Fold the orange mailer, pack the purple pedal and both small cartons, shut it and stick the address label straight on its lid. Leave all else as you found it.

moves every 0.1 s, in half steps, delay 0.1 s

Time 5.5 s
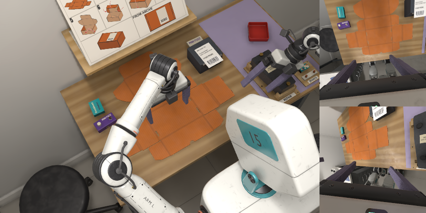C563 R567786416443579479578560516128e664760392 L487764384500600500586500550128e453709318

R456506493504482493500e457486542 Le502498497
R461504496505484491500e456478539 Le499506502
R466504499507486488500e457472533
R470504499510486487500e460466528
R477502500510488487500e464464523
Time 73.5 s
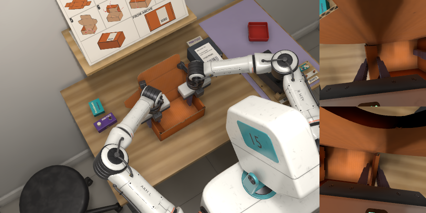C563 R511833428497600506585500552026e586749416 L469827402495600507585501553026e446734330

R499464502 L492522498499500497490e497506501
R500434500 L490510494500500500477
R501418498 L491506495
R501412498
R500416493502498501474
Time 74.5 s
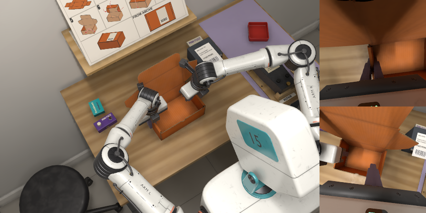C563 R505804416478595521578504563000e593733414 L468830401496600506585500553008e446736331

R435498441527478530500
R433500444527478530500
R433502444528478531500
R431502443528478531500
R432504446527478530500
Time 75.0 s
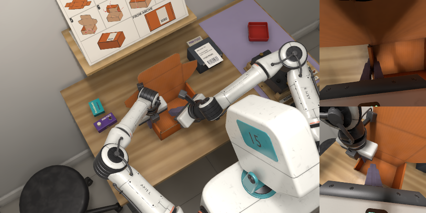C563 R487803400448577537562504579000e586732412 L467830401496600506585500553008e446736331

R436520455524482526500
R441534466520484521500
R463524480511490513500
R487508495504496505500
hold
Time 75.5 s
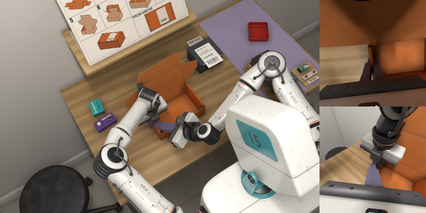C563 R473808391430559540550500586000e573740410 L467830401496600506585500553008e446736331

hold
hold
hold
R503498499
hold
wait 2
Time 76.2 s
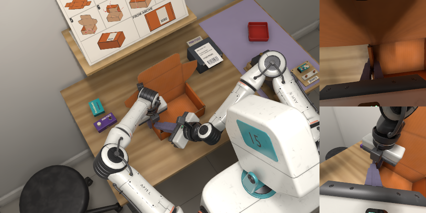C563 R474808391430559540550500587000e573740410 L467830401496600506585500553008e446736331

R500512500 L500512500
R501522498 L498520499
R501526498 L498526499
R503528499 L498530499
R504536500 L498536499
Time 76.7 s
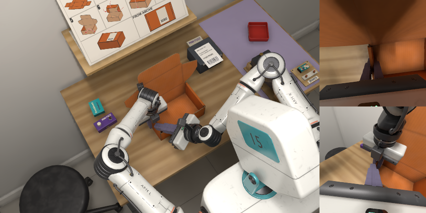C563 R474810390429557541550500587000e572742410 L467830401496600506585500553008e446737331

R507544500 L498542499
Re494510499 L498542499
R506540501 L498538499499500497500
L499528497
L499518497
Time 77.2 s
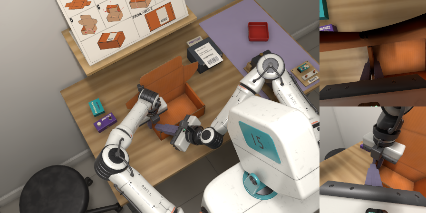C563 R474810390428555542550500586000e572743410 L467831401495600507585500553009e446737332

L501516498
hold
hold
R504512500 L500508500497500498519
R509484501 L499502502
R525464505 L499500502
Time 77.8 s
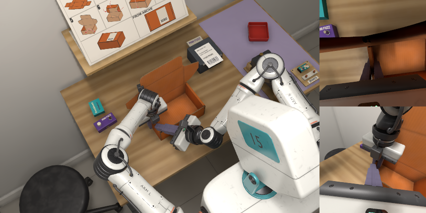C563 R475810390429557542550500586000e572742410 L467831401496600507585500553009e446737331

R548456512 L500498500
R570476534 L501490498
R581496556 L500474500
R584504566 L500444500
R584504566500500500540e618502511 L500416500
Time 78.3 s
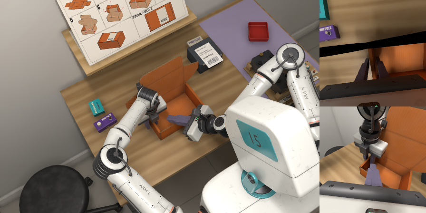C563 R489804397430559540550500587000e590736415 L467829402497600506585500553028e446736331

R584504566500500500540e625502501 L500402500
R584504566500500500540e626508490 L498410496500498500534
R583504567500502500540e630526484 L483450481498490499500
R583506567499502497540e629538474 L467490465499478497500
R583506567496508495540e611534465 L458512457499466495500
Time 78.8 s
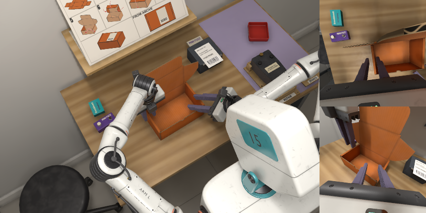C563 R512804415430559540550500587048e625739414 L466807400497600506583500555028e446727325

R583504567492514493528e592522461 L459514455498456492500
R582504569490518489500 L459512455498452492500
R578506573489520487500 L458512457498450492500e477498456
R560506584489522487500 L456514460498450492500e479500460
R538506597486522487500 L452514467498452492500
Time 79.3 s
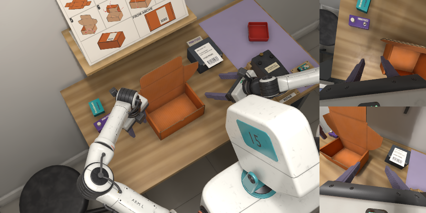C563 R534806434439566544560502580096e648744404 L455810388501600504555496583062e438727313

R514504603486522487500 L446514485498452492500e477526475
R497504605489520487500 L443514502498452492500e482532492
R488504607489520487500 L446512517498452492500
R490504608488522488500 L450510531498452492500
R490506608488522488500 L453510537498452492500
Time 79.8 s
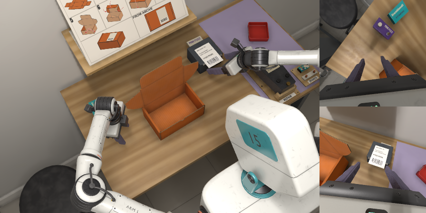C563 R538807462456578545574503567096e637738409 L440813385507600505511495599062e433732308

R490506608489520487500 L453510540498452492500
R489504605491520488500 L454508538500452493500
R490502601490520489500 L455508536499454495500
R491502590493516491500 L460508532499460495500
R493504579496510495500 L467508529500464496500
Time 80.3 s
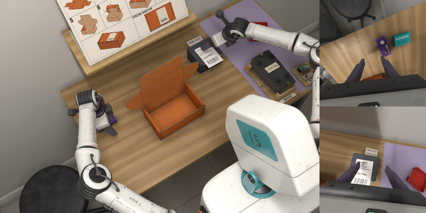C563 R535808490474587542586501551096e612739417 L428816395513599507466498594062e436738318

R494504570499506497500 L468506527500468496500
R497504545501504498500 L464504530499478497500
L462506533500486500500
L471506525500492500500
L487502511
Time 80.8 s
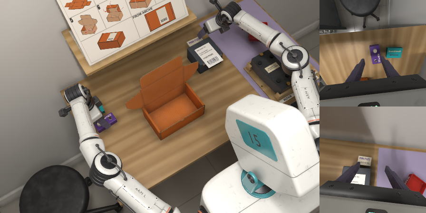C563 R533809504478589541588500547096e595746418 L418818404514598509444500583062e442746330

hold
hold
hold
hold
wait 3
L501500498
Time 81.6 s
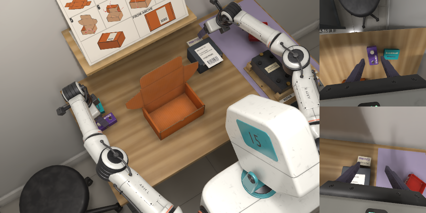C563 R533808504478588542589500546096e595746418 L417818405514598510443500582062e444749333

L503500495 B502500500
L506500490 B505500500
L507500483 B509500500
L509500480 B511500500
L512500479 B513500500
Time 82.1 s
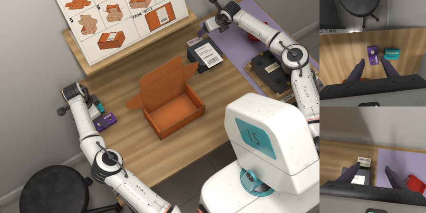C563 R533808506478588542589500546096e594746419 L417818405514599510443500582062e440746331

L513500478 B513500500
L512500479e487480471 B512500500
L511500481 B510500500
R500498500 L510498487 B508500500
L505500491 B505500500
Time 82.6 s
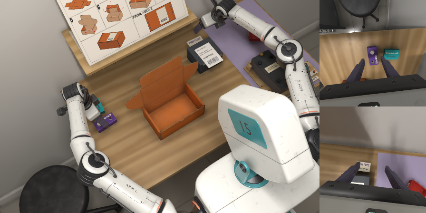C563 R529809512478588542589500546096e591746425 L417818405514599510443500582062e432741328

L502500497
hold
hold
hold
hold
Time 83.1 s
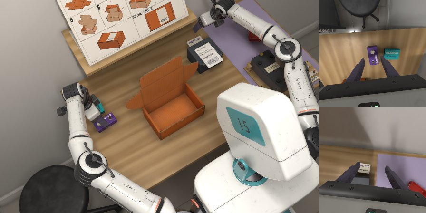C563 R529808513478588542589500546096e590746426 L417818405514599510443500582062e431740328

L502526501500498500497
L504552505500496500500
L504558505
L506546506
L507532504502500501497
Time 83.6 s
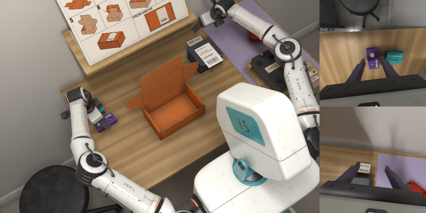C563 R528808513478588542589500546096e590746426 L417827405514599510441501581059e431744329

L503522502
L500512500500498500497
hold
L502500501500500500497
hold
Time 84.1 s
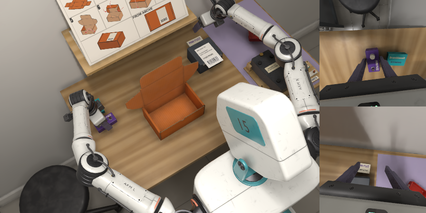C563 R529808513478588542589500546096e590746426 L418832406514598510441500580050e430747329

L500500500500500500497
hold
L500498500500500500497
hold
L500500500500500500497
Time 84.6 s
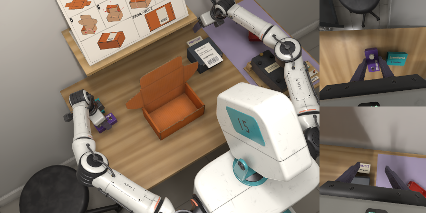C563 R529808513478588542589500546096e590746426 L418831406514598510441500581044e430747329

L500500500
L500494500
L503484499500502500500
L513458494502512501500
L526438483501522503500
L546440469500534504500
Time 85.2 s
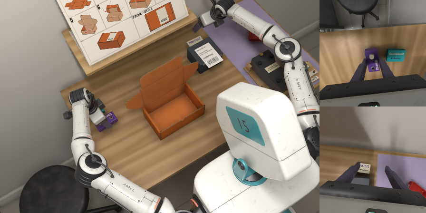C563 R528809513478588542589500546096e590746426 L420826405514599510446499584044e430744328

L565456460500544504500e493456461
L573468455500550504500e494460462
L576470454501550503500
L576472454501550503500
L576472454500550504500
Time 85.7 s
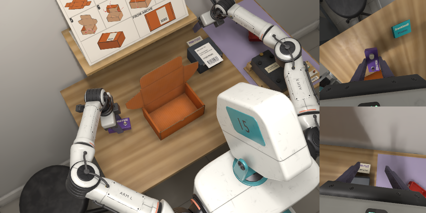C563 R529808513478588542589500546096e590746426 L438815394512599505485497599044e428733318

L574470453500550504500
L576470454500550504500e505472480
L574472453500550504500
L575472458500548504500
L577474476500548504500
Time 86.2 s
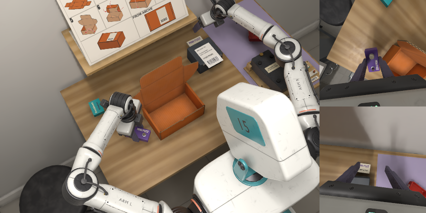C563 R529808513478588542589500546096e590746426 L458807381508600501532496595044e428727311

L575478498500550504500
L562490536498550503500
L543500569500550504500e540498582
L532506584501548503500e545506585
L528506586502546504500e546514580
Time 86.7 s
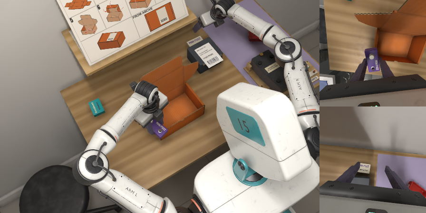C563 R529809513478588542589500546096e590746426 L474804389503600498572499570044e435724323

L527508588502532504500e548518577
L525506584502516501500e548518568
L515504553502506501500
hold
hold
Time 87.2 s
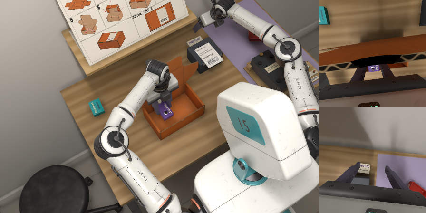C563 R529809513478588542589500546096e590746426 L481806408501600498585501553044e447728342

hold
hold
R500500500
R491510495 L499510502
R476530486 L498530503
R465546480 L498546503
